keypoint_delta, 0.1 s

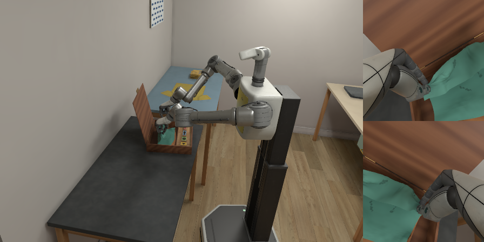R -84 996 1932, -1 99 -12, -100 0 5, 0, tips 18 44 133, 18 59 134, 7 48 68, -11 47 60. L -93 1003 1730, 1 99 12, 100 0 -6, 0, tips 17 -42 133, 18 -58 134, 7 -49 68, -11 -47 60. Base. Camera 1118, 2 46 89, 100 -4 0

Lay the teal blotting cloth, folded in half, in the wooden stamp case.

R508505498t501512495i502488495m500500500r500500500 L508504498505500499496500499t501487496i503512495m500500500r500500500
